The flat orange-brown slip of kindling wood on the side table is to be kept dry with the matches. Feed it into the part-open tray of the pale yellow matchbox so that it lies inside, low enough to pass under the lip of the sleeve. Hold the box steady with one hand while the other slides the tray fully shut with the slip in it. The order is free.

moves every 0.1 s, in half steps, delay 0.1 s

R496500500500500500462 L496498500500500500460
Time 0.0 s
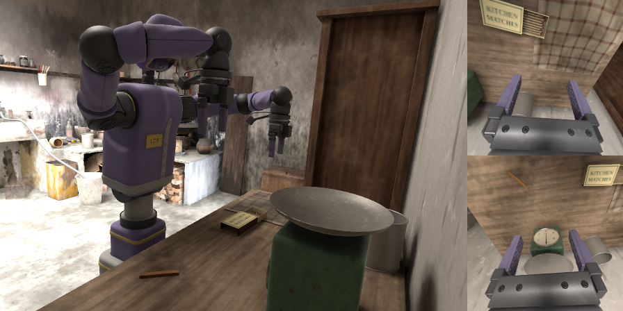C511 R491518408500600500550500587068e438480390 L539542477500600500550500587068e512503526

R495506498502508499500 L497502502499496503460
R491516496506518499500 L498506505498490505460
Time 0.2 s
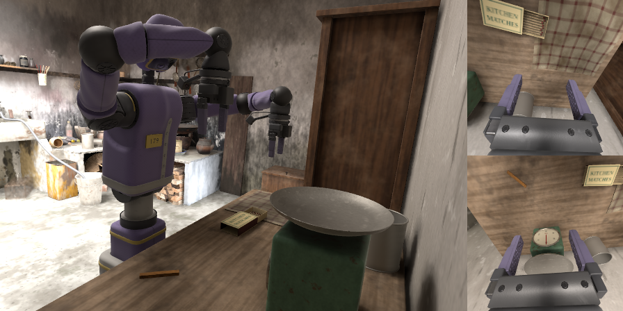C511 R491519408500600500551500586068e438480390 L539542477499600500550500587058e512503526

R485532494509532500500 L499514510499482507469
R482544492512544498500 L496520514499476510500
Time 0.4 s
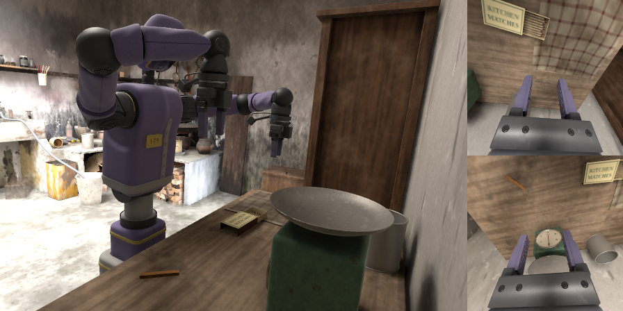C511 R490521407500600503558497581042e437481389 L539544478497600499545502589029e512503526

R481550490514552497500 L496524518496472514500
R478554489515556498500 L497526520495466516500
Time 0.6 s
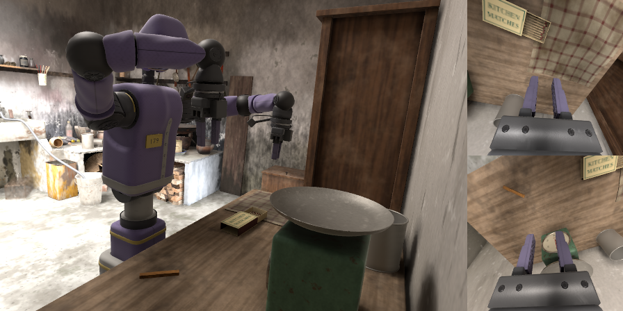C511 R488527406502600508572493569030e434484386 L539546480492600498536504593020e512504527

R478554489517556497500 L498530522496464518500
R480554488517556497500e466528480 L499530519496464518500
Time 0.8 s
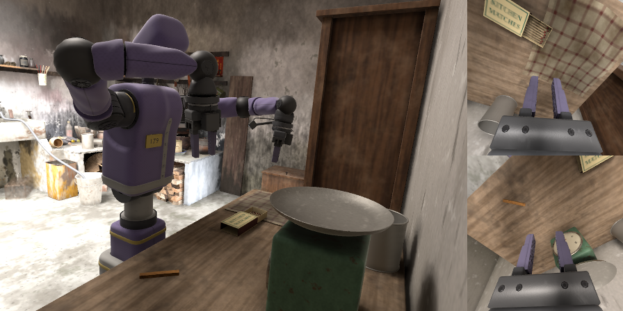C511 R486533405505599513585489551030e430487383 L539549482486599495523508597020e511506529

R480554488517556497500e465528483 L499528519496464518500
R480554488517556497500e466530485 L500528521496464518500
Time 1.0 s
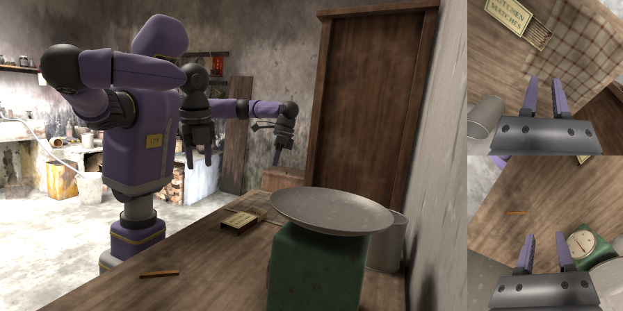C511 R484539404510598518594485531030e426490381 L539553484480598491508510599020e511508530

R480554488515556498500e467532486 L500528521495464516500
R480552488515554498500e466530489 L499528519495464516500
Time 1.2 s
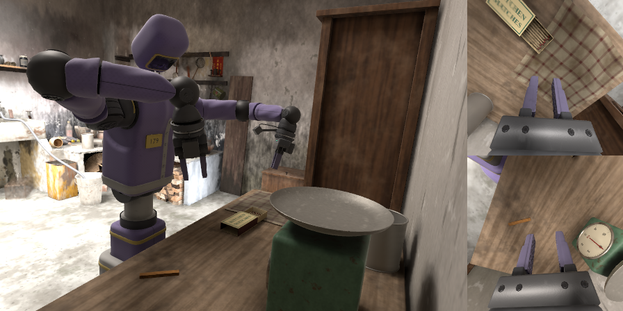C511 R482545403515597521598483509030e421494379 L540556486475596487494512599020e510509531

R481552487514554497500 L499530519496464518500
R481554487514556497500 L499530519496464518500
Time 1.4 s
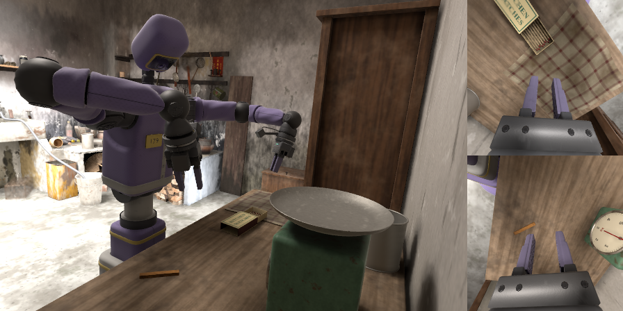C511 R480551401520595523598482488030e417497378 L540560488470594481479513597020e510511533

R481554487517556497500 L500528521496464518500
R480554486517556497500 L502528520496464518500
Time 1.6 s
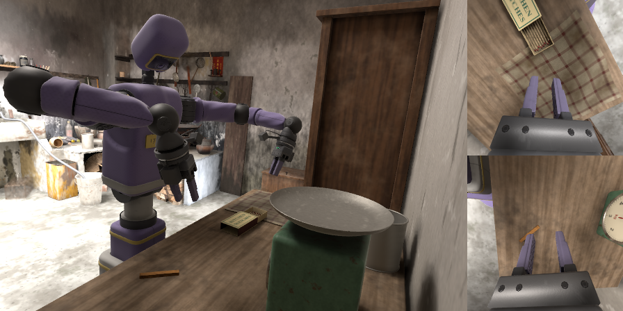C511 R478557400526594524592483466030e413501377 L540563490467591476465512593020e509513533

R480554486515556498500 L502530520495464516500
R480554486515556498500e471536502 L502532520497464515500e499510498
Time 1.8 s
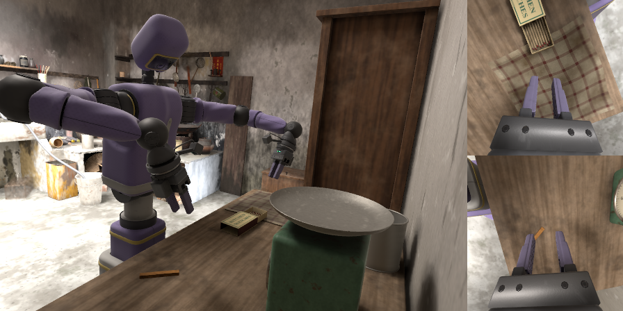C511 R477564398532592524583485446030e409505377 L541566493464588470452510587020e509515534

R480554486515556498500e471536505 L502536520498464517500e502516495
R479556484515556498500e477526504 L502540520496466518500
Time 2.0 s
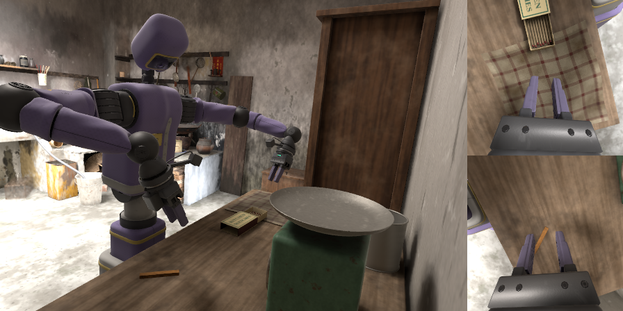C511 R475570397537590522569488429030e405508377 L541570495463585463439508579020e508516535

R479560484515554498500 L502540520495468516500
R479562482514554497500 L502540520498472513500
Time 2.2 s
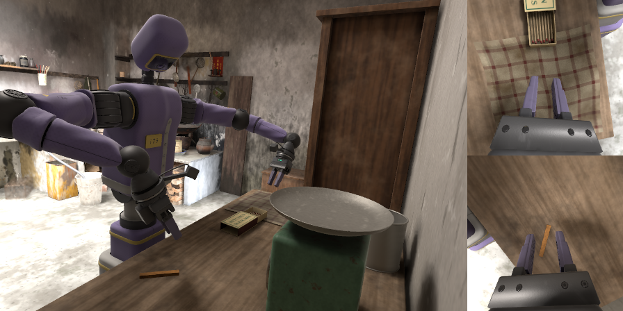C511 R473576395542589519552493415030e402512378 L542575497462582457429504571020e508519534

R479552484512544498500 L502534515499480510500
R482540489509530500500 L500524509498486505500
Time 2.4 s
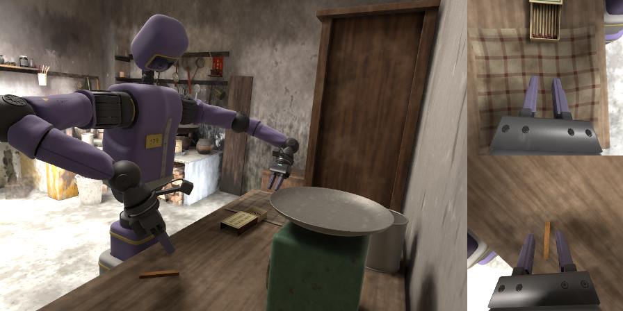C511 R471583393547587515535497406030e400514378 L542580499463580453422501563020e508521534

R490524494504518500500 L497512504
R495508498 L497504502500498500500
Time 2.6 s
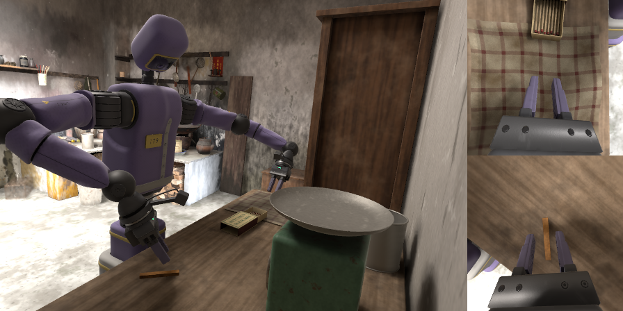C511 R469587392548587513526500403030e400515378 L543582500463579451420500560020e508523533

hold
hold
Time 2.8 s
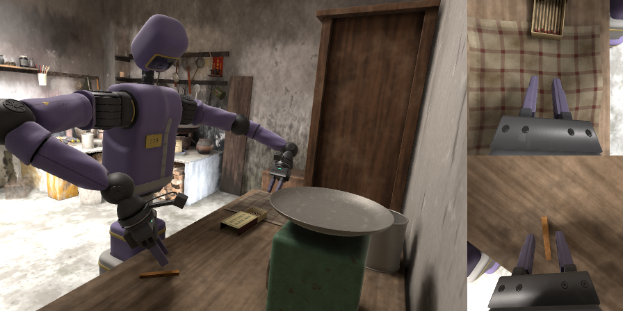C511 R469588392548587512524500403030e399515378 L543582500463579451420500559020e508524533

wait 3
L494496501
R497498502
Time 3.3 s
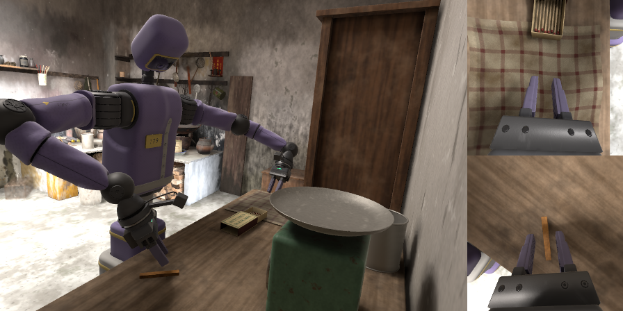C511 R469588392548587512524500403030e399515378 L543582500463579451420500559020e508524533

hold
hold
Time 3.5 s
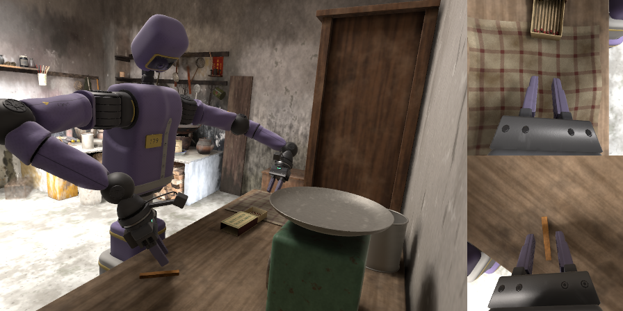C511 R469588392548587512524500403030e399515378 L542582500464579451420500559020e508523533

R500502500500500500491
R506514503499502498500
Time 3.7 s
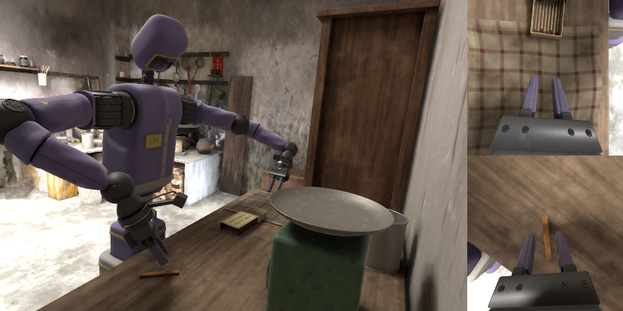C511 R469587392548587512524500403030e399515378 L542582500464579451420500559020e508523533

R512526505
R512528505
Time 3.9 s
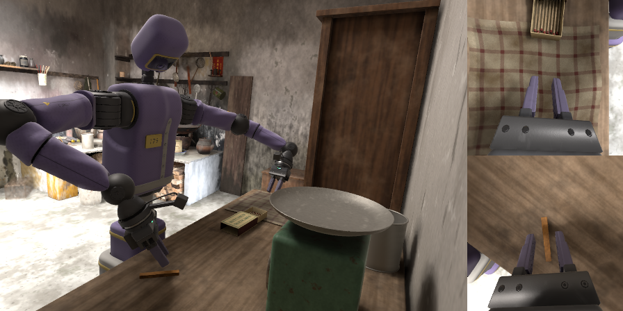C511 R470589392549587512524500403023e401516378 L542582500464579451420500559020e508523533

R508526502
R504522503
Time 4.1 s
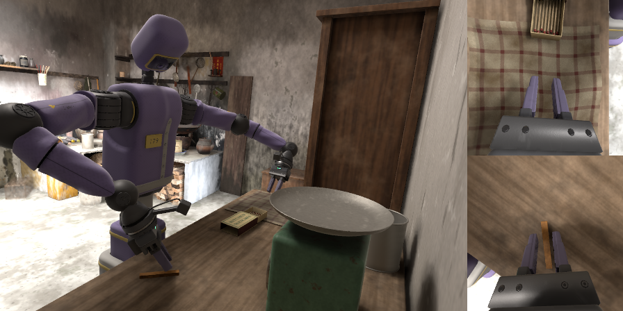C511 R471592392549587512524500403021e404517378 L542582500464579451420500559020e508523533

R501516502
R498508501
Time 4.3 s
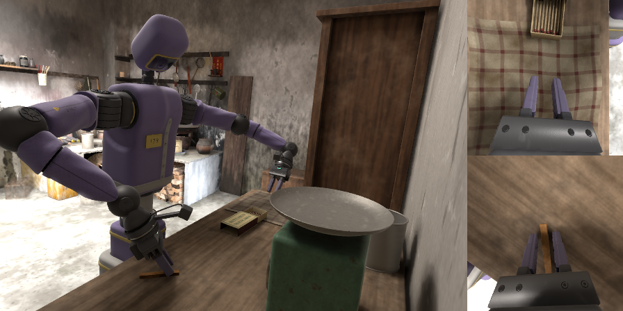C511 R472595392549587511524500403021e406518377 L542582500464579451420500559020e508523533

hold
hold
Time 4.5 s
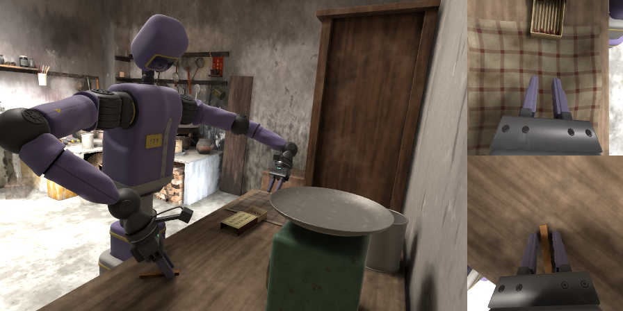C511 R472596392549586511524500403021e407519377 L542582500464579451420500559020e508523533

R497500502500500500496
hold
R498498501
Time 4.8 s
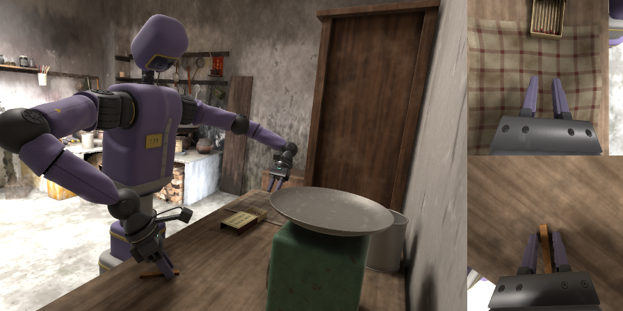C511 R472596392549587511524500403021e407519377 L542582500464579451420500559020e508523533

R498498501500500500496
hold
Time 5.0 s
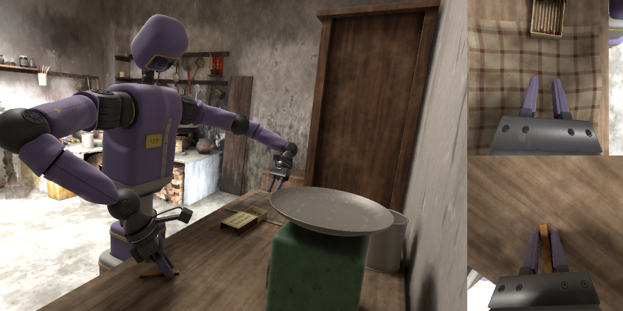C511 R472596392549587512524500403017e407519377 L542582500463579451420500559020e508523533

R498500501500500500496
hold
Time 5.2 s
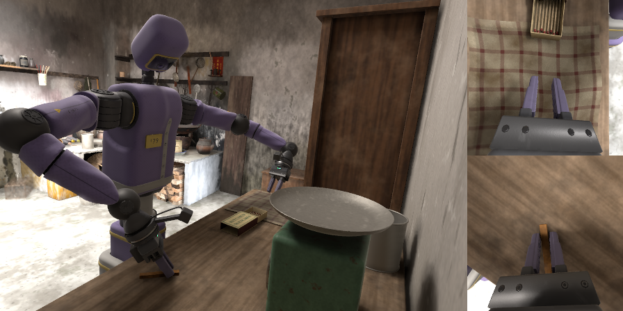C511 R472596392549587512524500403013e407519377 L542582500463579451420500559020e508523533

R498500501500500500497
hold
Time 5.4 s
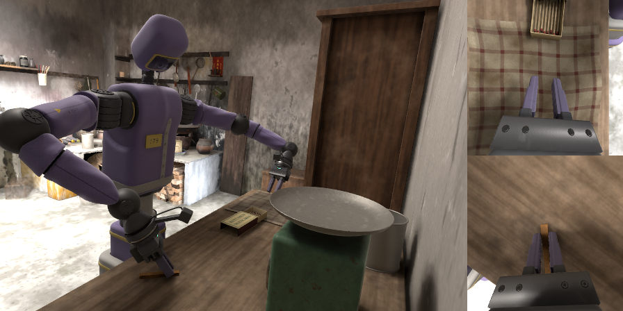C511 R472596392549587512524500403010e407519377 L542582500464579451420500559020e508523533

hold
R499496503
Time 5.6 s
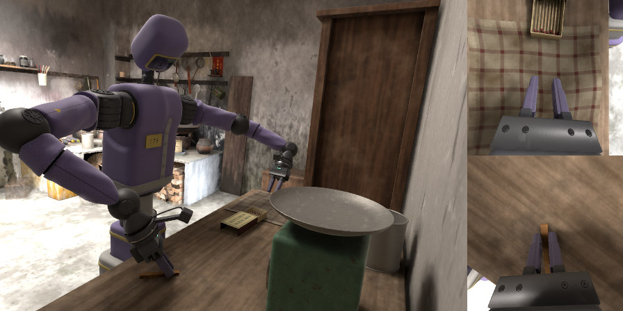C511 R472596392549587512524500403010e407519377 L542582500463579451420500559020e508523533

R502482508502498499500
R509464516501494497500
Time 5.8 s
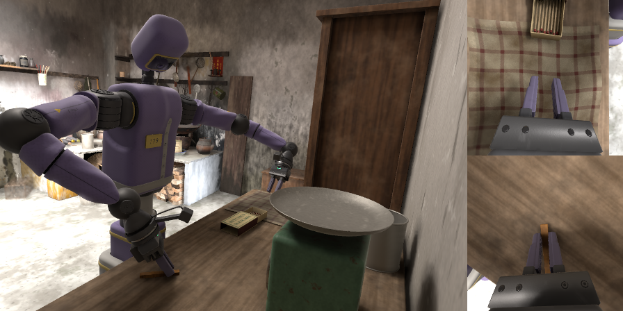C511 R472595393549587512524500403010e407519377 L542582500463579451420500559020e508524533

R521454537502488495500
R533450555503482494500
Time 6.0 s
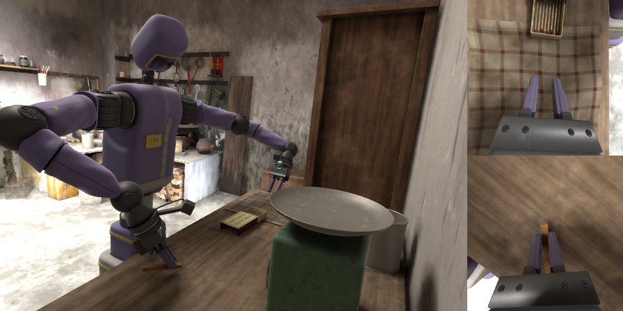C511 R474591395549586514527500404010e406518377 L542582500463579451420500559020e508523533

R542456570506480494500
R549466578506478494500
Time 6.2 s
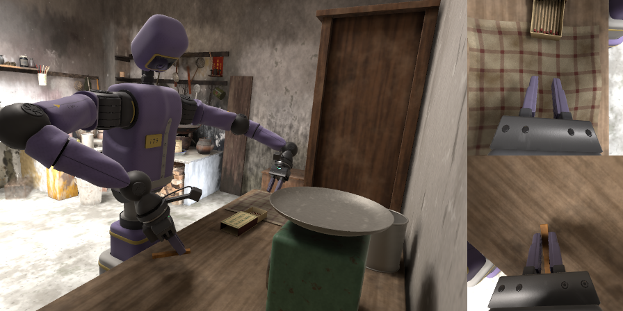C511 R478586401550585518534501406010e408517377 L542582500464579451420500559020e508523533

R553480585505478493500
R553490590505480493500e585512507
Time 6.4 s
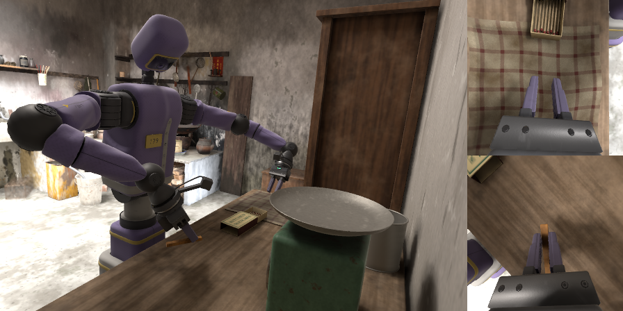C511 R484583410550583524542502409010e414517376 L542582500464579451420500559020e508523533

R554492591505480493500e588514514
R554494591505480493500e588516522
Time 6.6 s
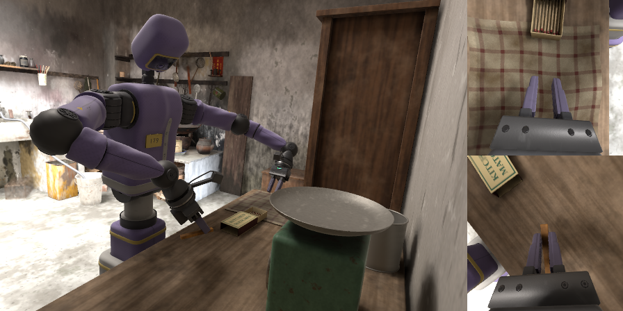C511 R490582420550581529548502413010e422518377 L542582500464579451420500559020e508523533

R556494590507480492500e588516530
R556494590507480492500e585514537
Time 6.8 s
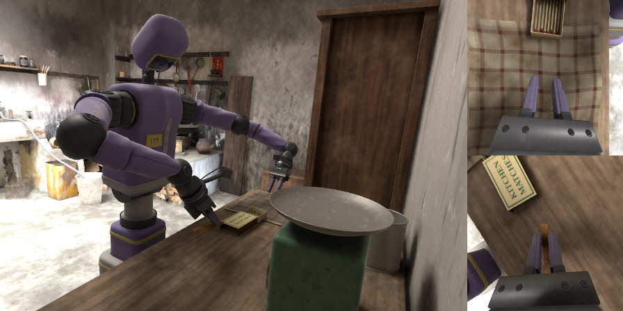C511 R497581430549580535555502417010e432520379 L542582500464579451420500559020e508523533

R553494590505480493500e583512545
R553492590505480493500e580508552 L495496498
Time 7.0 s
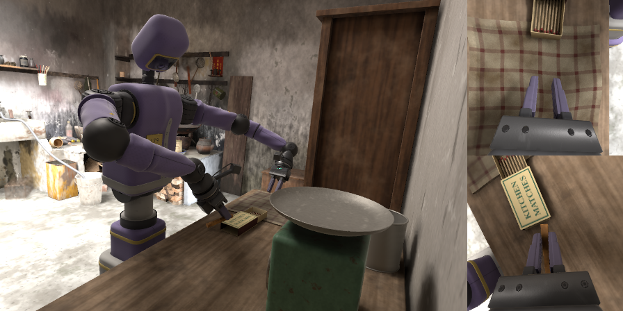C511 R503581440549578540561502421010e441522383 L543582500464579451420500559020e508523533

R555492589505480493500e576504558
R555494589505480493500e571502565
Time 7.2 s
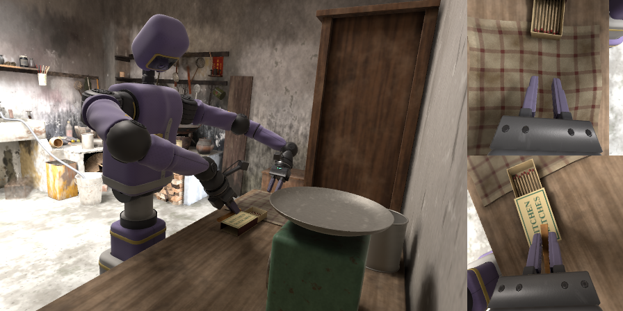C511 R510580450547576545568502426010e450523389 L542582500464579451420500559020e508523534

R550494584505482493500e564500569
R547496579503486494500e556500572
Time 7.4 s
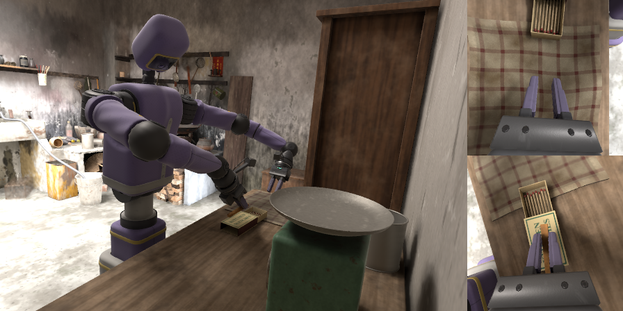C511 R516580460545574550573502432010e458523396 L543582500464579451420500559020e508523534

R544502569503490494500
R537504562504492495500
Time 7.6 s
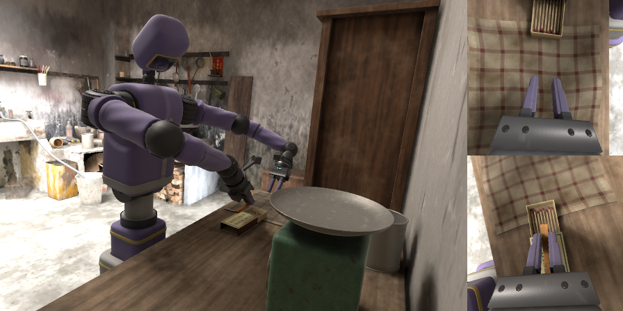C511 R521580468544573553576501435010e464523403 L542582500464579451420500559020e508523534

R535506558503492496500
R533506555503494496500
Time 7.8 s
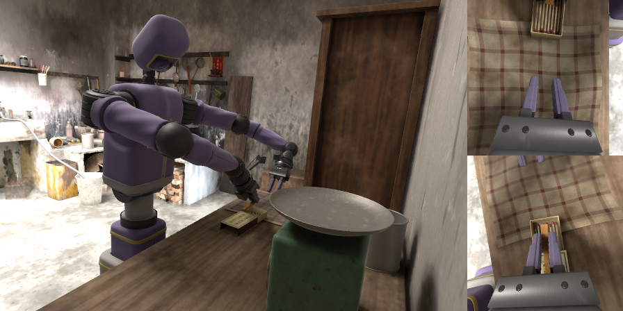C511 R526580475542572555578501438010e468524410 L543582500464579451420500560020e508523534

R527506544501496497500
R519504533501498497500
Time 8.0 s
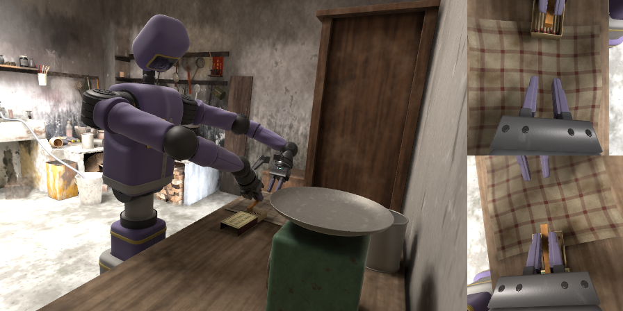C511 R529581481542571557580501440010e470527417 L543582500464579451420500559020e508523534

R507502517
R499498503
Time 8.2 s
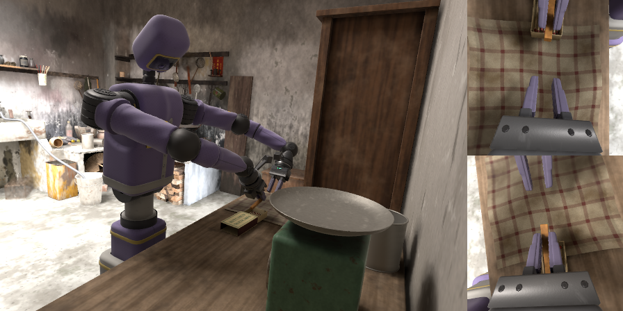C511 R532582484541571557581501441010e471529422 L543582500463579451420500559020e508523534

hold
hold
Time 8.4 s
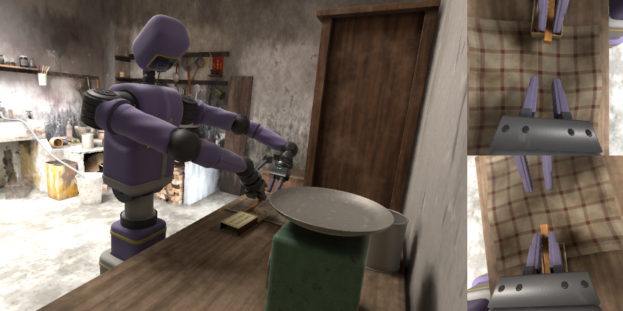C511 R532582484542571557580501441010e471529423 L542582500463579451420500559020e508523534

hold
hold
R493496499
